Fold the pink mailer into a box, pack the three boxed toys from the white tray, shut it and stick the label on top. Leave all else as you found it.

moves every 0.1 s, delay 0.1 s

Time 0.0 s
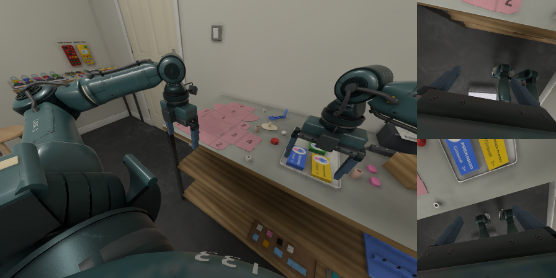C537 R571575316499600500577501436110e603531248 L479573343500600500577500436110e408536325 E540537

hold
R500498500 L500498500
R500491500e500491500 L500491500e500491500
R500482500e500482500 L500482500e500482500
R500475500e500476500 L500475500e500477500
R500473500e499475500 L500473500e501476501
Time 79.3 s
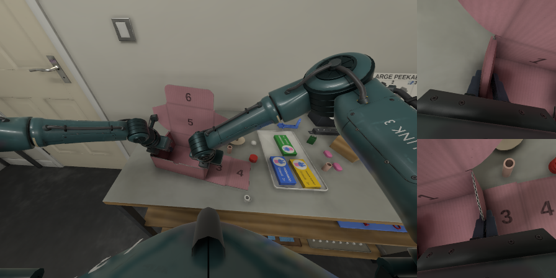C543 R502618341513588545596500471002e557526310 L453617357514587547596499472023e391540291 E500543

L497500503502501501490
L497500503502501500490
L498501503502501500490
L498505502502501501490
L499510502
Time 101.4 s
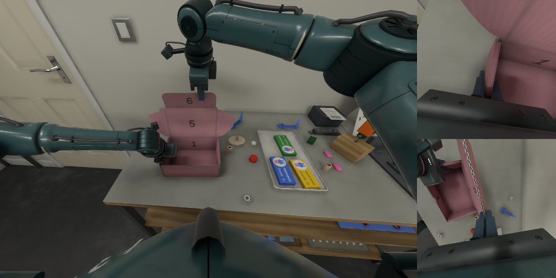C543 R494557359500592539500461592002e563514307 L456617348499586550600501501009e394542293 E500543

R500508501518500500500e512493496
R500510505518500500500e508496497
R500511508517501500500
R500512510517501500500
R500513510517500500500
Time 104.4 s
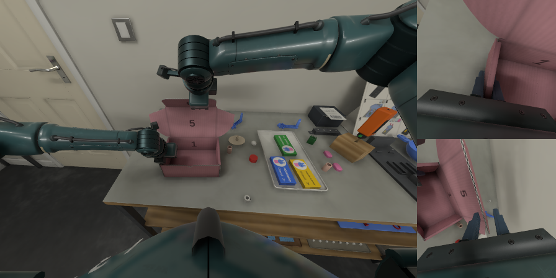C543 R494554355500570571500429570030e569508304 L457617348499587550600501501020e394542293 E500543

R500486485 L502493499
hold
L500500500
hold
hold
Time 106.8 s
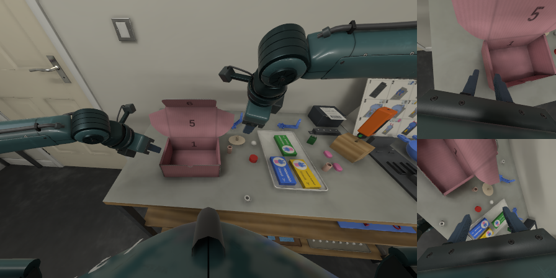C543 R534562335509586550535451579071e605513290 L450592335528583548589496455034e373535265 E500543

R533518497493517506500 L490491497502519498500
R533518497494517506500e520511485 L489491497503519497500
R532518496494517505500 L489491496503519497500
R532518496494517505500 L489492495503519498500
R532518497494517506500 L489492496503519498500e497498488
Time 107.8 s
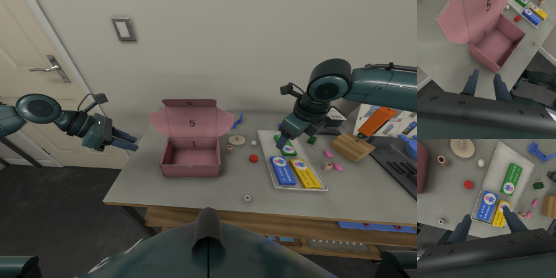C543 R569581331512597521586479547071e624527273 L438583330560576524540496409034e369537252 E500543

R531517497493517506500 L489492495503519498500
R531517497494517506500 L488491495503519497500
R531518496494517505500 L488491494503519497500
R531518497494517505500 L488492495502518498500
R530517498494517505500 L493495497501511499500
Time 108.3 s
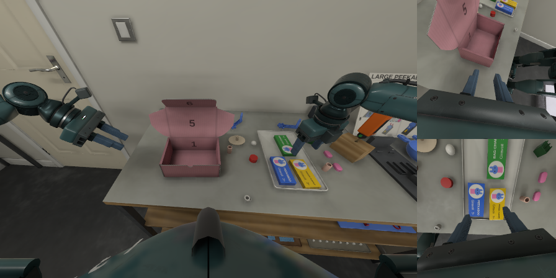C543 R586590329505600506598493520071e629533265 L432578327569572505507500400034e369537255 E500543

R526515498495515505500 L498498499
R516508498497509503500
R506503499 L500500500500500500500
hold
hold
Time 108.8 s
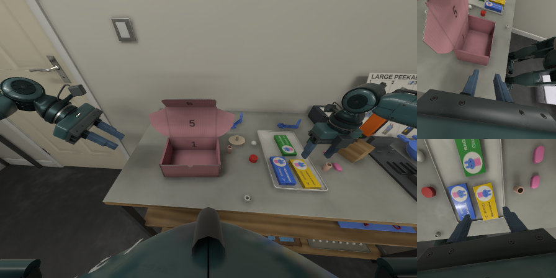C543 R595595329500600500600500502071e631535262 L430577327570572500500500400034e370537256 E500543

hold
hold
R500499500
hold
R500499500
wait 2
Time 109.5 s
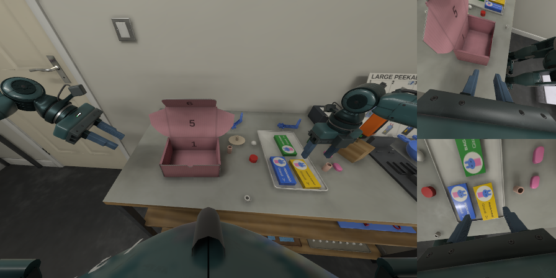C543 R595595329500600500600500503071e631535262 L430577327570572501500500400034e370537256 E500543

hold
R500517497
R500534494e501505498
R500538493500499501500
R500531495
R500525497
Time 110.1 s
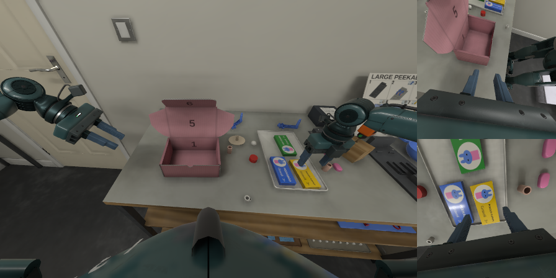C543 R595608327500600500600500504071e631538262 L430577327570572501500500400034e370537256 E500543

R500521499
R500517500
R500513500500500500497
R500508500
R500505500
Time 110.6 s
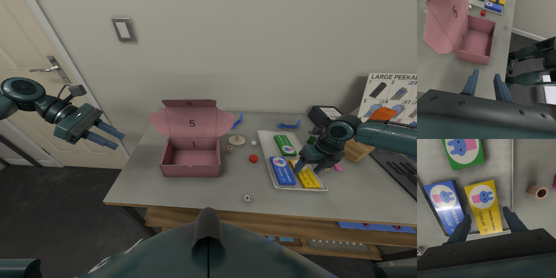C543 R595617326500600500600500504068e630540263 L430577327570572501500500400034e370537256 E500543

R500504500500500500497
R500504500
R500502500500500500497
hold
R500500500500500500497
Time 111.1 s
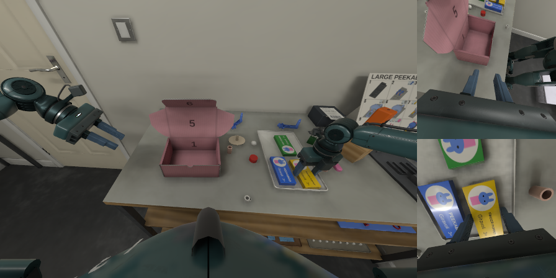C543 R595619326500600500600500504062e630540263 L430577327570572501500500400034e370537256 E500543

hold
R500500500500500500497
hold
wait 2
R500486500500500500497
R500472500
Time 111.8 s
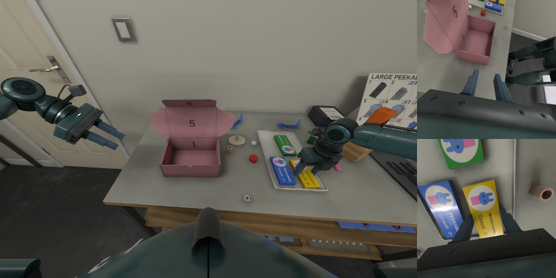C543 R595617326500600500600500504057e630540263 L430577327570572500500500400034e370537256 E500543

R498460501
R496455501500499500500
R491461501500495500500e498487502
R486474502500490500500e496489508
R483485503500485499500
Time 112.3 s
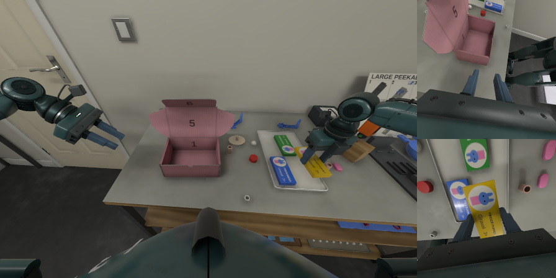C543 R591597327500600500599500511057e631535262 L430577327570572501500500400034e370537256 E500543

R483492503500482500500 L500500500
R482497503500481500500
R480498503500481500500
R479500503500481500500
R479500504500481500500
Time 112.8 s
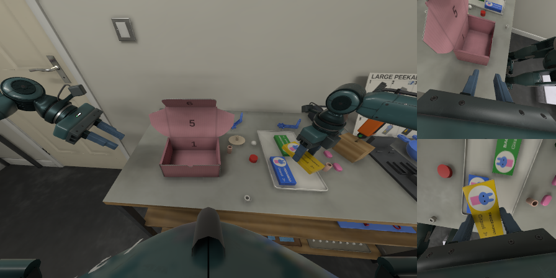C543 R581595328500600500590500544057e628533269 L430577327570572501500500400034e370537256 E500543

R479500504500482500500
R478500504500482500500
R478500503500481500500
R479500504500481500500
R479500504500481500500e489494515
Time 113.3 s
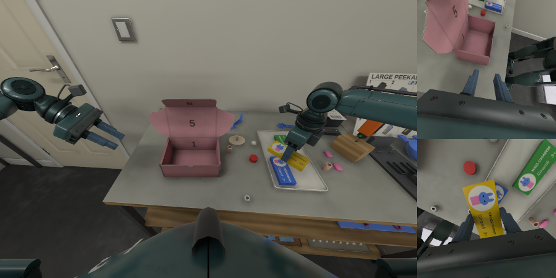C543 R570595330500600500570500571057e623533277 L430577327570572501500500400034e370537256 E500543

R479500504500482500500
R479500503500482500500
R478501503500481501500
R478500503500481501500
R478500503500481500500
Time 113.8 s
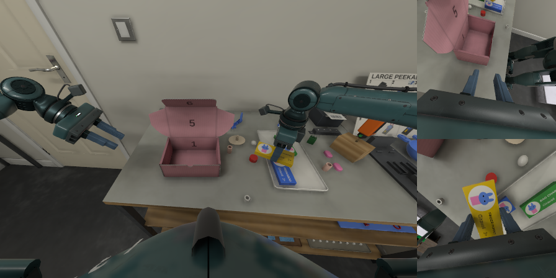C543 R558595332499600500542500591057e617531284 L430577327570572501500500400034e370537256 E500543

R478500503500481500500
R478500503500481500500
R478500503501482500500
R477500502501483500500
R470500503500486500500e478496518
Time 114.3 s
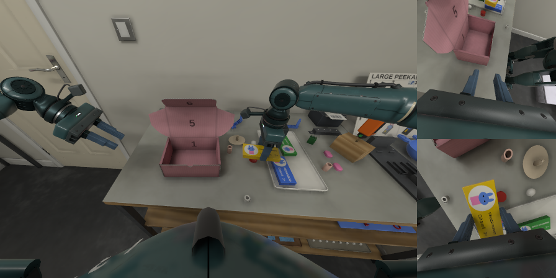C543 R546595333500600500509500600057e609531292 L430577327570572501500500400034e370537256 E500543

R462500504500491500500e471496522
R453499504500495500500e463497525
R449500503e460499524
R446499503e455499523
R446499503e454500520
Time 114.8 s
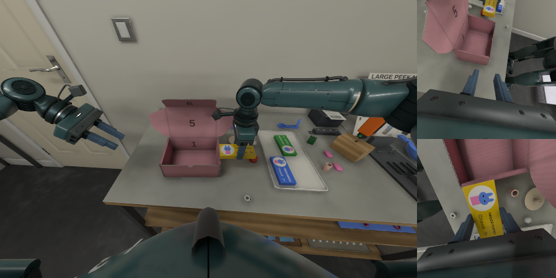C543 R522595335500600500500500600057e590530304 L430577327570572501500500400034e370537256 E500543

R446499502e452500517
R447500502
R448500502
R451499502
R457499501
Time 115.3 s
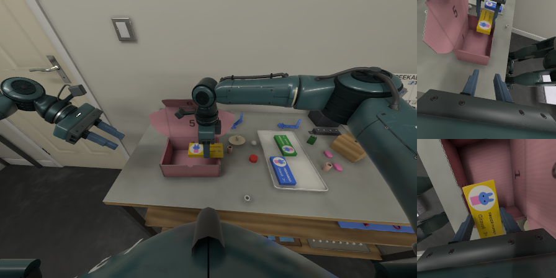C543 R494595336500600499500501600057e565531311 L430577327570572501500500400034e370537256 E500543

R466500501
R481500501e480498500
R494499501
L500500500
hold
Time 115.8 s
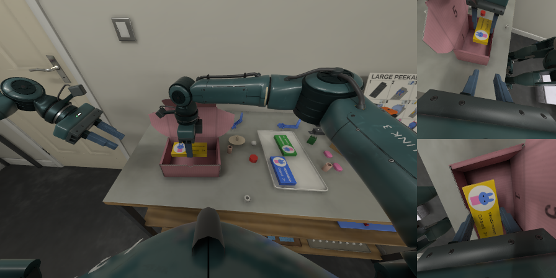C543 R484595336500600500500500600057e555531311 L430577327570572501500500400034e370537256 E500543

R500500500
hold
R500511501
R500529503
R500540504
R500538504
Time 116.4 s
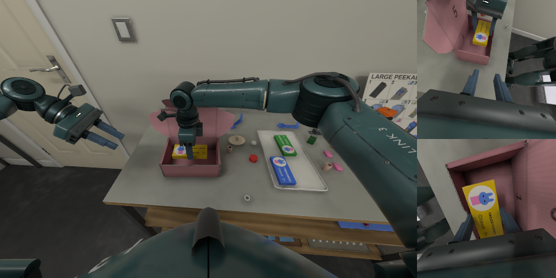C543 R484603337500600500500500600057e555537311 L430577327570572501500500400034e370537256 E500543

R500531503
R500525503
R500520503e495509500
R500516502e496505499 Le501498500
R500510501500500500513
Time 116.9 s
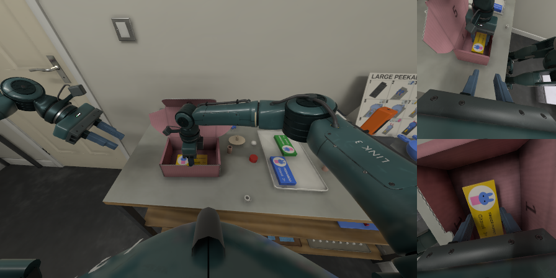C543 R484617339500600500500500600057e552543311 L430577327570572501501500400034e370536256 E500543

hold
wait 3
R500500500
hold
hold
R500478499
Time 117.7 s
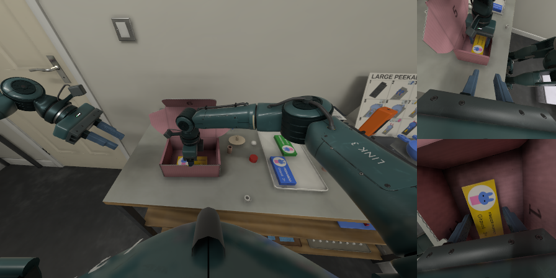C543 R484619339500600500500500600070e552544311 L430577327570572501500500400034e370536256 E500543

R501455498
R506445495
R513453490e519471499
R530469491
R546486494
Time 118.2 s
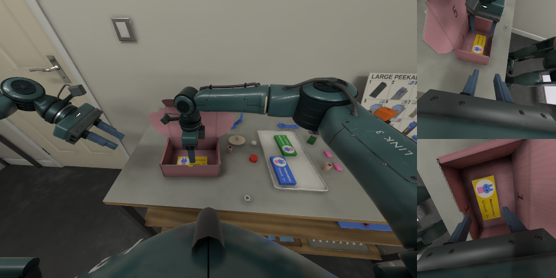C543 R488598336500600500500500600070e562532311 L430577327570572500500500400034e370536256 E500543

R554496498
R555499498e551496489
R554499498e548495486
R554499498e546496483
R555500498
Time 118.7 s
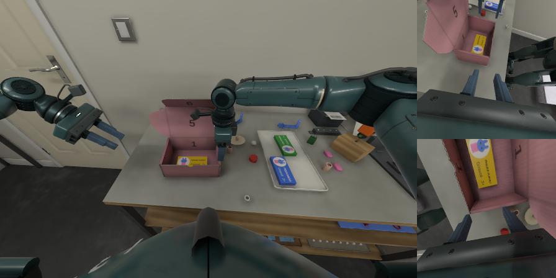C543 R517596335500600500500500600070e589530305 L430577327570572501500500400034e370536256 E500543

R554500498
R548499498500503500500
R541499498500507500500
R531500498500512499500
R522500498500516499500
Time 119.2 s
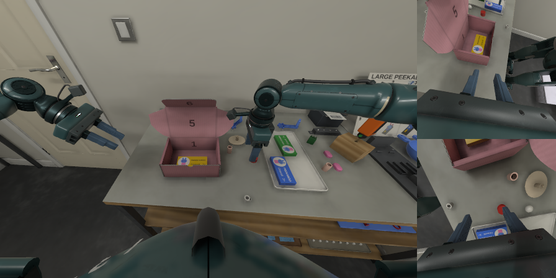C543 R542595334499600500507500600070e607531294 L430577327570572501500500400034e370536256 E500543

R517500499500519500500e511497490
R516500499499520500500
R515500499499519500500
R514500499500519500500
R514500499500519500500
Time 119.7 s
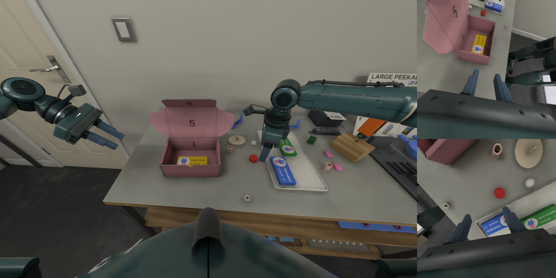C543 R551595333500600500540500592070e613531289 L430577327570572501500500400034e370536256 E500543

R514500498500519500500
R514500498500519500500
R514500499500519500500
R513500499500519500500
R512500498500519500500e505496493
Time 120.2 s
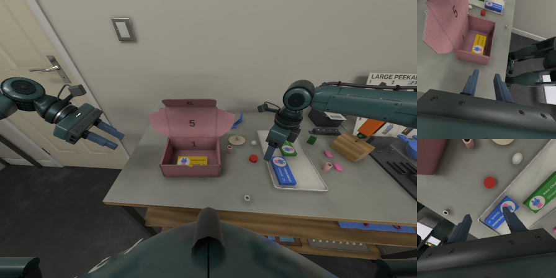C543 R559595333499600500569500572070e617532284 L430577327570572501500500400034e370536256 E500543

R512500498499519500500e505496493
R512499499499519500500
R513500499500519500500
R513500499500519500500
R512500498500518500500
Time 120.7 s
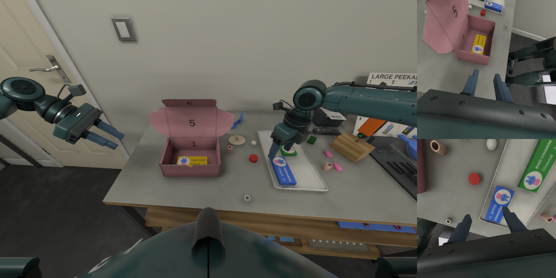C543 R565595332499600500590500544070e620531280 L430577327570572500500500400034e370536256 E500543

R512500498500518500500
R513500498500519499500
R513500499500519500500
R512500499500519500500
R511500499500518500500
